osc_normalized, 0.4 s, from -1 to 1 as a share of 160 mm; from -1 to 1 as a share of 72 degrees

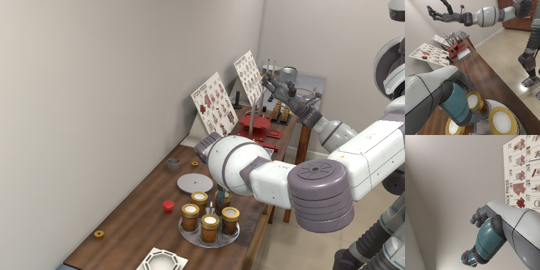R 497 -283 388, 24 66 71, 94 -35 1, 80, tips 21 7 153, 33 108 155, 9 108 155. L 559 217 106, -1 1 -100, 2 100 1, 49, tips 22 -23 153, 34 -92 155, 9 -93 154. Base. Camera 307 1305 862, 27 -86 -43, -94 -33 7

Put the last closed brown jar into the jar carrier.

[0.000, 0.000, 0.000, 0.000, 0.000, 0.000, -0.35, 0.000, 0.000, 0.000, 0.000, 0.000, 0.000, 0.000, 0.000, 0.000, 0.000, 0.002, -0.095, 0.000, 0.000, 0.000, 0.42, 0.000, 0.000, 0.000, 0.000, 0.000, 0.000, 0.000, 0.000, 0.000, 0.000, 0.000, 0.000]
